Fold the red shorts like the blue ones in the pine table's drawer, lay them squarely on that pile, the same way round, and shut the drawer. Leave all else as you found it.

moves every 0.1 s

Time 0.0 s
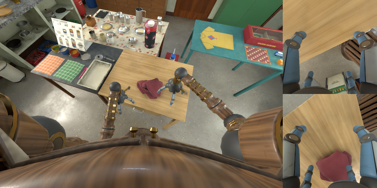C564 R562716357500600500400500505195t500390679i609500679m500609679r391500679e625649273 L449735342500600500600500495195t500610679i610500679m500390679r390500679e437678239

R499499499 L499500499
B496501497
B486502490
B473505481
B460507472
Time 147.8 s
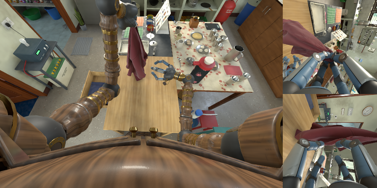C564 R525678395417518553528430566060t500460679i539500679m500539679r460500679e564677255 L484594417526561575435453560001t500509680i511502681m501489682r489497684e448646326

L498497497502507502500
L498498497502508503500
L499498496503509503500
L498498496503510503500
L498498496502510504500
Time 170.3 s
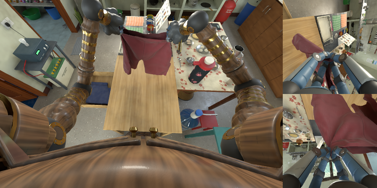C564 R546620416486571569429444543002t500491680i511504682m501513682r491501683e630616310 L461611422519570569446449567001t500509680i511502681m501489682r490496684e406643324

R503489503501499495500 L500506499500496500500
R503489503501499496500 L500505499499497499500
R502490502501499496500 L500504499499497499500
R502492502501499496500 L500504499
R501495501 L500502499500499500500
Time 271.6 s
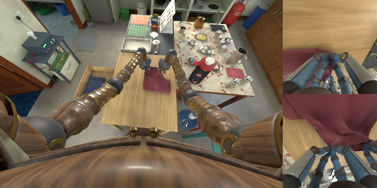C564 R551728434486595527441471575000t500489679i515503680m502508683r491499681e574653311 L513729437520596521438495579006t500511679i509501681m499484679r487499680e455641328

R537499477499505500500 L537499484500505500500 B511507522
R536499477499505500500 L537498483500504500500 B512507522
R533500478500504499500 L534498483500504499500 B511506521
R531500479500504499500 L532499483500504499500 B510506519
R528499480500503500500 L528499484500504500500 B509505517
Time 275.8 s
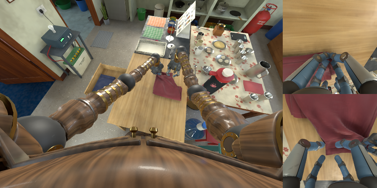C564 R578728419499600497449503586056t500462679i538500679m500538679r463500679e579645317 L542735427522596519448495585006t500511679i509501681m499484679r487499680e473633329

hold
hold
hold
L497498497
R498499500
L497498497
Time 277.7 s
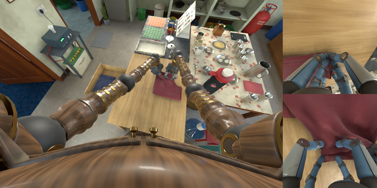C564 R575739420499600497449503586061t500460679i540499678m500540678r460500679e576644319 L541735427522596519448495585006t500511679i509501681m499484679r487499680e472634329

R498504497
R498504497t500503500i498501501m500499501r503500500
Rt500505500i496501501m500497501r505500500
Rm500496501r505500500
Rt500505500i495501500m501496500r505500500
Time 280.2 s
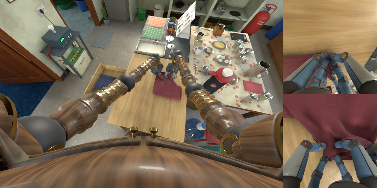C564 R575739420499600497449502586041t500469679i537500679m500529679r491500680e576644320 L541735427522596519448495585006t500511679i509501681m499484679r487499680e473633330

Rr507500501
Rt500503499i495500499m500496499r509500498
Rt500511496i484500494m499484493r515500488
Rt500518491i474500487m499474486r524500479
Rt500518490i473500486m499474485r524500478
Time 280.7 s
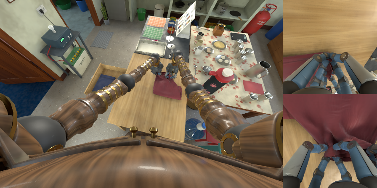C564 R575740420499600497449503586024t500477675i528500675m502520675r502499675e576644320 L541735427522596519448495585006t500511679i509501681m499484679r487499680e473633329

R499502498t500514493i478500489r522501484
Rr521501485
R498501497m498480488
Rm498479488r522501485
R498502498r523501485
Rt500513493
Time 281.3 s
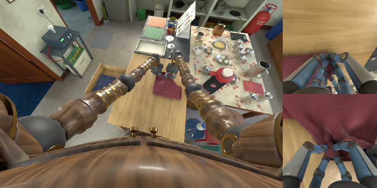C564 R575740420499600497449503586022t500478676i527500675m502520675r503499675e576644320 L541735427522596519448495585006t500511679i509501681m499484679r487499680e473633329

R498502498r524501484 L498498498
Ri478501489m497479487
hold
R498503498r524502484
Rm497479487
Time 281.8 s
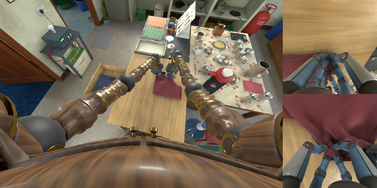C564 R574740420499600497449503586022t500478676i528499676m503519675r505498677e576644321 L541735427522596519448495585006t500511679i509501681m499484679r487499680e473633329

R498503498t500514493i477501488r524502483
R498503498m496478488
Rr524502483
R498503498m496478487
Rt500514492r525502482
R498503497
hold
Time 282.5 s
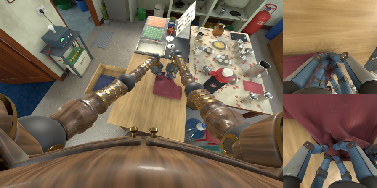C564 R574740420499600497449503586021t500479676i527499676m504519676r505498677e575644321 L541735427522596519448495585006t500511679i509501681m499484679r487499680e473633329

hold
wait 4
R499499496 L498497498
R500494495 L498495497
R501488493i477501487 L497491496
R501482492 L497487494
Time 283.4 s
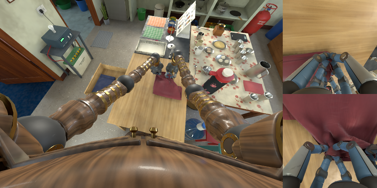C564 R574737419499600497449503586020t500479676i527499676m504519676r505498677e576646317 L541733426522596519448495585006t500511679i509501681m499484679r487499680e471636328

R502478491 L496485492
R503478492 L496485493
R502485495 L497491496
hold
hold
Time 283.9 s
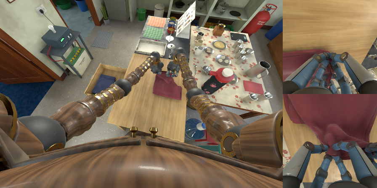C564 R575729416499600497449502586020t500479676i527500676m504519676r505499677e579649314 L540728425522596519448495585006t500511679i509501681m499484679r487499680e467640326

hold
hold
hold
hold
hold
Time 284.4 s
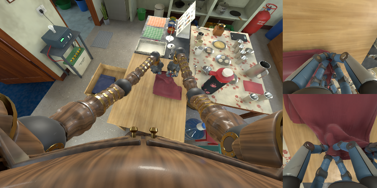C564 R575729416499600497449502586020t500479676i527500676m504519676r505499677e579649314 L540728425523596519448495585006t500511679i509501681m499484679r487499680e467640325

hold
hold
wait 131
R499490495502500500500 L496491494501500500500
R498481490504500500500 L495483489502500500500
R497477485505500500500 L494478484503500500500
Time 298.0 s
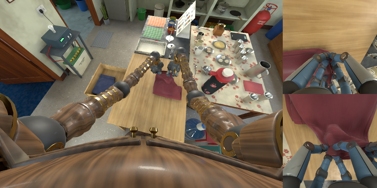C564 R575727415499600499449501586020t500479676i527500676m504519676r505499677e579652309 L539726423522595520448495585006t500511679i509500681m499484679r487499680e463644322

R497475482505500499500 L494476482504500499500
R496474480506500499500 L494475481504500499500
R496474479506500500500 L493474480503500500500
R496473477506500499500e500515474 L493473478503499499500
R495472474507500499500 L492473475504499499500
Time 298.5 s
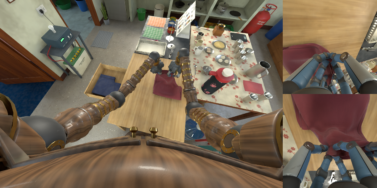C564 R573713406499599510449491585020t500479676i527500676m504519676r505499677e579663294 L537713414524593527447489584006t500511679i509500681m499484679r487499680e455656311

R494472471507500499500 L491472472504500500500
R493472469507500499500 L491472470504500500500
R493473468508500499500 L491474468504500499500
R492475466508500499500 L490476467504499499500
R492476465507501499500 L490477467503499500500
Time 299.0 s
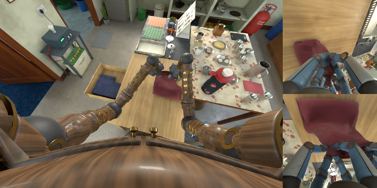C564 R569697389501596527448477582020t500479676i527500676m504519676r505499677e571672275 L533697397526590535446483582006t500511679i509500681m498484679r487499680e449666297

R492478464506501499500 L490478465503500500500
R492481463506500499500 L490481464503500500500
R491483463506500499500 L490484464503500500500
R491485463505500499500 L490486465503500500500
R491488464505501499500 L490488465502499500500
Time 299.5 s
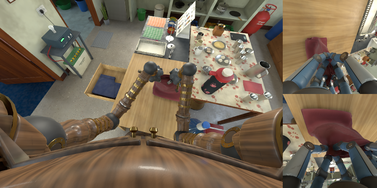C564 R564687370501592539448468579020t500479675i527500676m504519676r505499677e557677255 L528687378527587541446478581006t500511679i509500681m498484679r487499680e446673281

R492490465504501499500 L490490465502499500500
R492492466503500499500 L491493466
R493495468503500499500i477500488 L492495469501500500500
R493497470 L492496472
R494498473502501499500e476495472 L493498474501500501500
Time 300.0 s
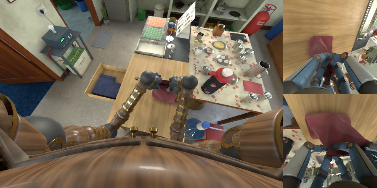C564 R560683353502589545448463577020t500479675i527500676m504519676r505499677e543677236 L524683361527586544445477580006t500511679i509500681m498484679r487499680e444676266

R495499478e479494475 L494499478
R497499486e489496487 L496500486
R499499495500500499500
hold
hold
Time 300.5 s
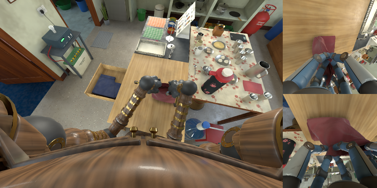C564 R559683348503589546448462577020t500479675i527500676m504519676r505499677e537675229 L522683356527586544445476580006t500511679i509500681m498484679r487499680e443677260

hold
hold
hold
hold
hold
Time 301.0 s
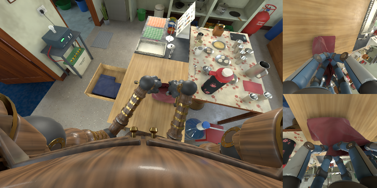C564 R559683347503589546448462577020t500479675i527500676m504519676r505499677e536675229 L522683355527586544445476580006t500511679i509500681m498484679r487499680e443677260

hold
L499499500
hold
R501499501 L499499501
R502501508499500500500 L501501507
R504503515498500500500 L503503515499500500500
R505504521498500500500 L504505521
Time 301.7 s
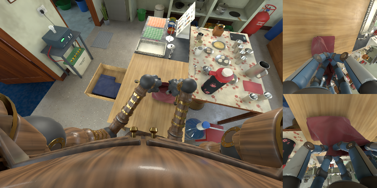C564 R559684351503589545448463577020t500479675i527500676m504519676r505499677e540676233 L523684359527586544445476580006t500511679i509500681m498484679r487499680e444677263

R506505523497500500500 L504505523499500500500
R506507523497500500500 L504507523498500500500
R506508524497500500500 L504508525498500501500
R506510525496500501500 L505510526498501501500
R507512526496500501500 L505512526498501500500
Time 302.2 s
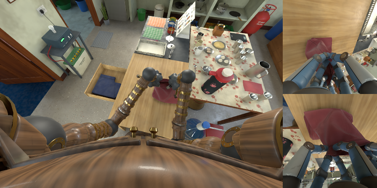C564 R562689363503592538448468580020t500479675i527500676m504519676r505499677e551678248 L526689371526588540446479581006t500511679i509500681m498484679r487499680e445674275

R507514527496500500500 L505515527498500500500
R507516527495500500500 L505516527497500500500
R507518527494500501500 L505517527497500500500
R508519527494500501500 L504519527497500501500
R507520526495500500500 L504521527497500501500
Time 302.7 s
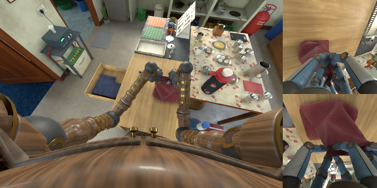C564 R566699378501596528449476583020t500479675i527500676m504519676r505499677e563676263 L530699385525590535446483583006t500511679i509500681m498484679r487499680e447670287

R507521525495500500500 L504521526497501500500
R507522524494500500500 L503522525497501500500
R506523523493500500500 L503523523497500500500
R506524522493500500500 L502524522496500501500
R506524521494500500500 L502524522496500501500
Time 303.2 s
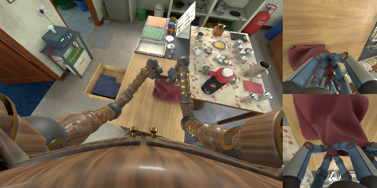C564 R569711389501598517449486585020t500479676i527500676m504519676r505499677e572671278 L532710397524593529447488584006t500511679i509500681m498484679r487499680e450665299

R506524520494500499500e515486529 L502523520497500500500
R505523518494500499500 L501523518497500501500
R505522516494500500500 L501523516497500501500
R504522514495500500500 L500522515497500500500
R504520512495501500500 L500520513497500500500
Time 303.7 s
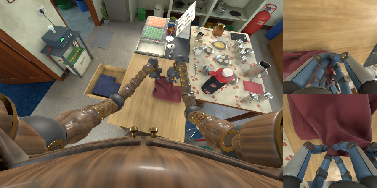C564 R571726399501600504448497585020t500479676i527500676m504519676r505499677e577664292 L535726407523595521448494585006t500511679i509500681m498484679r487499680e455658309

R504519510495501501500 L500519511498500501500
R503517509496500501500 L499517509498500501500
R503515507497500501500 L499514507
R502508504498500500500 L498508504
L497502501500500500500
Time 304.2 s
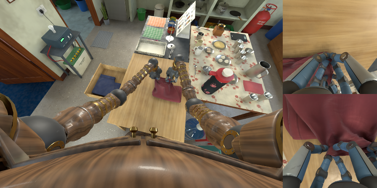C564 R573735403499600497449502586020t500479676i527500676m504519676r505499676e578659301 L536734411522596518448496585006t500511679i509500681m498484679r487499680e459653315

hold
hold
R502499501 L498500503
R503500502 L498501506
R504501502 L497501507
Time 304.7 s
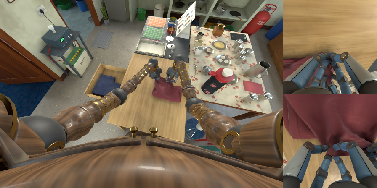C564 R573735404499600496448502586020t500479676i527501676m504519676r505499676e579658302 L536735412522596517448496585006t500511679i509500681m498484679r487499680e460651316

R504501502t500513493r524501483 L497501507i468500476r531502479
Rt500507496i484499492m496486492r510501492 Lt500487491i479500484m502521486r521502485
Rt500496501i497499499m496503499r482501502 Lt500503497i502500495m502504495r503502494
Rt500487503i507499502m496514503r465501504 Lt500513500i519500501m502492499r489502499
Rt500486503i508498502m497515503r459501501 Lt500516500i518500499m502490500r487501500
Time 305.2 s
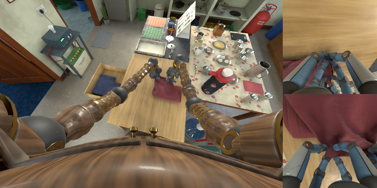C564 R574736404499600496449502586030t500474677i528502677m501524676r495499678e579658302 L536736414522596517448496585013t500515677i514500678m498483677r485500677e460650318

Ri509498502m499514503r466501500 Lt500514502i516500500m503489502r486501502
Rt500497501m499506501r484500500 Lt500505500i506500499m501494501r494500501
Ri501500501m500501500r496500501 Li501500501m500498501r499500501
R500498500i500500501m500500499r500500501 L500498500t500503500i503500501m500497500r497500500
R502496503t500499500i499500500m500500499 L501497503t500506500i505500500m500494500r494500500
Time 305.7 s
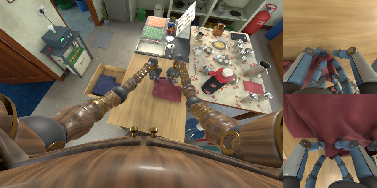C564 R574736405499600496449503586051t500465679i536500679m500535679r464500679e579657302 L536736415522596518448496585035t500528678i528500679m500473679r473500679e460650318

R503495507501500500500m500501500 L502495507
R504496510504500501500m500500501 L502495510502500499500
R504496511506500502500 L502496512504500499500
R503496511508500503500i501500500 L502497511504500499500
R502495511508500503500 L502494511504500499500
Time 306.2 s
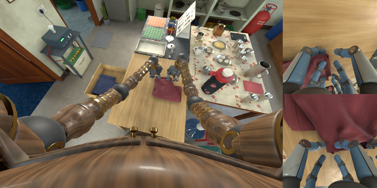C564 R577734411496600504449495586052t500464679i535500679m500536679r465500679e580657303 L537734421523595521448493585046t500533678i532500679m500467679r467500679e462646321

R502491509508500503500 L501491509505499499500
R501486507508500503500 L500487507505499499500
R500479503507500502500 L499479503504500499500
R500471499505500501500 L499470500503500499500
R498465493 L498465493
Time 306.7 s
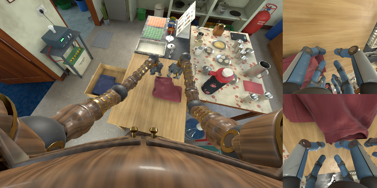C564 R578725414492598517449481584052t500464679i536500679m500536679r465500679e581660297 L538725424524593528447488584046t500533678i532500679m500467679r467500679e460648319

R496466489 L496466488
R497478492 L497478491
hold
R499500499
hold
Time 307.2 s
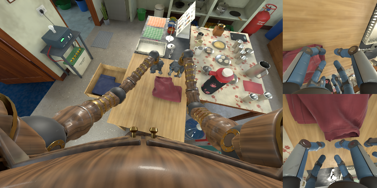C564 R577716412492598517449481584052t500464679i536500679m500536679r465500679e581661296 L538715422524593529447488584046t500533678i532500679m500467679r467500679e457651318

hold
hold
R499498498 L499499499
L500499499
hold
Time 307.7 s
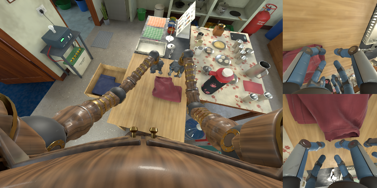C564 R577716412492598517449481584052t500464679i536500679m500536679r465500679e581661296 L538716422524593529447488584046t500533678i532500679m500467679r467500679e458651318

hold
hold
L499499499
R499499488t500495500i505500500m500505500r494500500 L500499488499500501500t500506500i507500500m500494500r494500500
R501499469499500499500t500491500i509500500m500509500r491500500 L501499470497500503500t500512500i512500500m500488500r488500500
R501499455498500498500 L500499457495500505500
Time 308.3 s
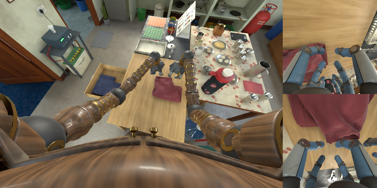C564 R577716408492598517449482584057t500461679i538500679m500538679r462500679e580664290 L538716418523593527447489584052t500536679i535500678m500465679r465500679e457653314

R501498452497501497500 L500498454494500506500
R501499455496501497500e492513472 L500499456494500505500
R501501458496500498500e492511474 L499501459494500505500
R501501460496500498500 L499501462494500506500
R501501462496500497500 L499500463494500506500
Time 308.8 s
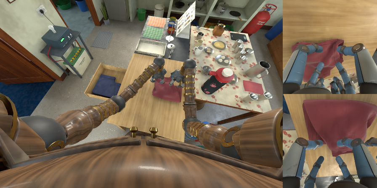C564 R578716382497599512449488585070t500455679i545500679m500544679r456500679e573672273 L538716393513598517448492585070t500545678i544500679m500455679r455500679e456659307

R501501463496500497500 L498501463493500506500
R500500464497500498500 L497501465493500506500
R500500465497500498500 L497501467494500505500
R501501467496500498500 L496502468495500505500
R499503470497500498500 L496503471496500504500
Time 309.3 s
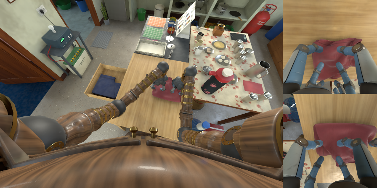C564 R579717363500600507449494586070t500455679i545500679m500544679r456500679e563676260 L536717375503600507449495586070t500545678i544500679m500455679r455500679e457663301

R496506471 L495505473
R494509472 L493509473
R492511474 L492511475
R492509481 L494509482
R496504492 L497504491
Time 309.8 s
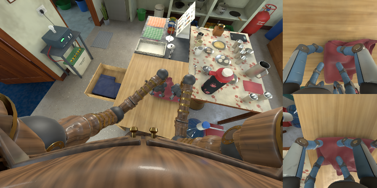C564 R577721350501600505449496586070t500455679i545500679m500544679r456500679e552678248 L533721362501600505448496586070t500545678i544500679m500455679r455500679e454668292

hold
R500500500
hold
hold
R498511498t500498500i502500500m500503500r497500500 L499511498t500503500i504500500m500497500r497500500
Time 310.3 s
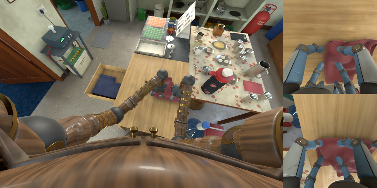C564 R576722349501600505449496586070t500455679i545500679m500544679r456500679e552678247 L533722361501600505448496586070t500545678i544500679m500455679r455500679e453668291

R498523498t500495500i505500500m500505500r495500500 L499524498t500505500i505500500m500495500r495500500
R499528498r495500500 L499528498i505500500
R499526498 L500525499
R499522498 L500522499
R499517498 L499518498
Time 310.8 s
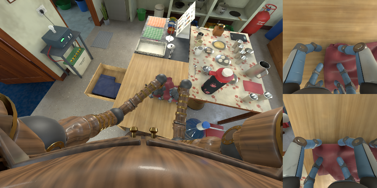C564 R576736349501600505449496586079t500450679i550500679m500549679r450500679e550678245 L533735361501600505449497586079t500550678i550500679m500451679r451500679e453669290

R499512498 L499512498
R499509498t500503500i497500500m500496500r503500500 L499508499t500498500i498500500m500503500r503500500
R499505499t500506500i494500500m500495500r505500500 L499505499t500496500i495500500m500505500r505499500
L499504500
R500504500t500506500i494500500m500501500r505500500 Lt500496500i495500500m500505500
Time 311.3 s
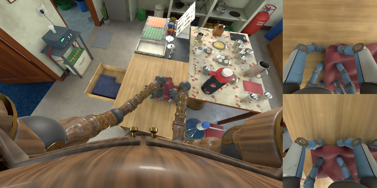C564 R576739350501600507449495586072t500455679i545500679m500547678r452500679e549678245 L534739362502600506449496586072t500546678i546500679m500454679r453500678e454669290

R500504500t500506500i494500500r505500500 L498503500t500496500i495500500m500505500r498500500
R500504500t500506500i494500500r505500500 L498503500t500496500m500505500r498500501
Rt500506500i494500500m499502501r505500500 L498503500t500496500i495500500m500505500
R499503500t500506500i494500500r505500500 L499503500t500496500i495500500m500505500r497501501
R500503500t500506500i494500500r505500500 L499503501t500496500m500505500
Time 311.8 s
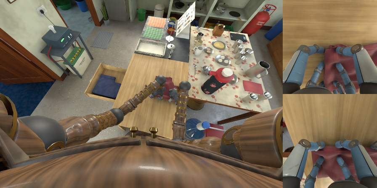C564 R576739350501600507449495586062t500464679i537500679m502546677r457500679e550678245 L534739363503600506449496586060t500541679i539500679m500461679r454499677e454669290

R500504501t500506500i494500500r505500500 L499503501t500496500i495500500m500505500
Rt500506500i494500500m498503502r505500500 L499503501t500496500i495500500m500506500
R499504500t500506500i494500500r505500500 L499503501t500496500i495500500m500506500
R499504501t500506500i493500500r501501500 L499503501t500495500i495500500m500506499
Rt500506500i493500499 L499503501t500495500i495500500m500506499
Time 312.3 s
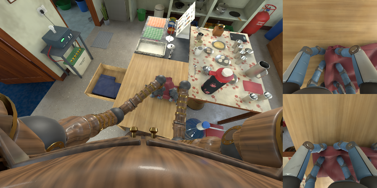C564 R577739351501600507449495586053t500473679i530500680m503545677r461499679e551678246 L534739363502600506449496586049t500536679i533500679m500467679r455498677e454668291

R500504501t500506500i493500499 L499503501t500495500i495500500m500506499
Rt500507499i493500499 L499503501t500494500i495500500m500505500
R500504501t500507499i494500499 L500503501t500494500i494500500m500505500
R500504501t500507499i493500499 L500503501t500494499i494501500m500505500
R500504501t500506499i494500499 L499504501t500499499i494501499m500506499r496502502
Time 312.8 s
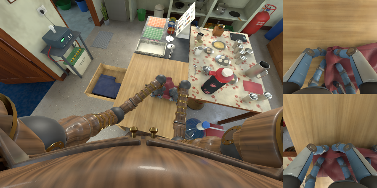C564 R577739352501600506449495586043t500482679i521500679m503545677r461499678e551678247 L535739364502600506449496586036t500530680i527499680m500474679r454498677e455668292

R500504501t500506500i494500500 L499504501i493501499m500506499
R500504502t500506500i494500500 L499504501i493502499m500506499
Rt500506499i494500499 L500504502i494502499m500506499
R501504502t500507499i492500499 Li494502499m500505500
R501504502t500507499i492500499 L499504502i494502499m500505500
